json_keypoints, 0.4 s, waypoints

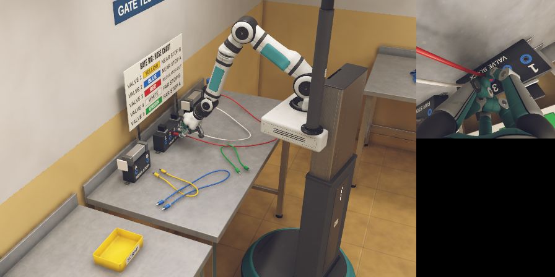R 639 180 914, 60 15 -79, 76 20 62, 21, tips 0 24 109, 14 -4 147, -16 -18 81, 4 -7 127, -14 -4 147. Base. Camera -714 1765 2131, 51 -69 -52, -80 -60 0
{"arm": {"points": [567.2, 162.3, 1008.3, 623.3, 176.0, 901.0, 654.9, 184.3, 926.6], "thumb": [0.0, 23.7, 108.6], "index": [13.7, -4.2, 146.7], "middle": [-16.0, -18.0, 81.5], "ring": [4.3, -7.3, 127.4], "little": [-13.7, -4.4, 146.9]}, "base": [0.0, 0.0, 0.000]}

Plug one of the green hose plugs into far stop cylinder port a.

{"arm": {"points": [530.0, 144.8, 1039.6, 578.2, 166.8, 928.9, 614.6, 184.9, 960.2], "thumb": [0.0, 28.1, 99.9], "index": [14.3, -4.1, 146.3], "middle": [-12.0, -16.8, 92.9], "ring": [12.5, -17.5, 109.9], "little": [-13.4, -4.4, 146.9]}}
